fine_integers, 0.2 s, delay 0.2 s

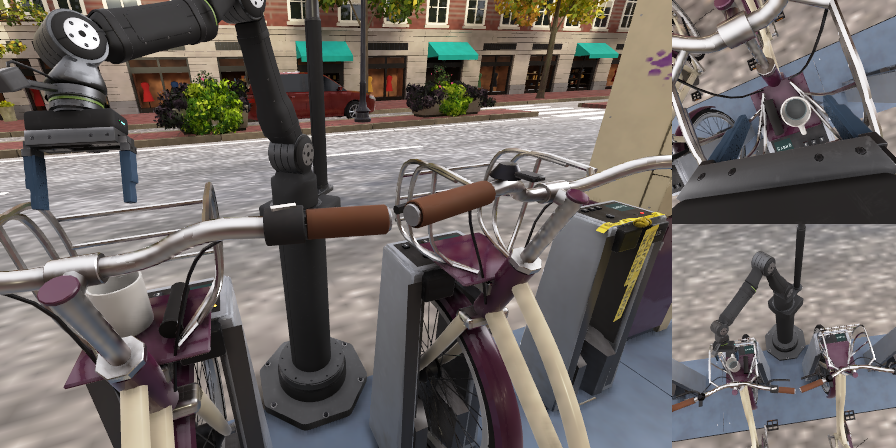R 640 63 291, 34 25 -91, 60 -80 1, 105. Camera 871 581 431, -82 -41 -40, -44 90 -3
64001,6337,29071,-27893,-9372,-6252,10500

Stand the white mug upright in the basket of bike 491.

64012,6049,26191,-27979,-9027,-6281,10500
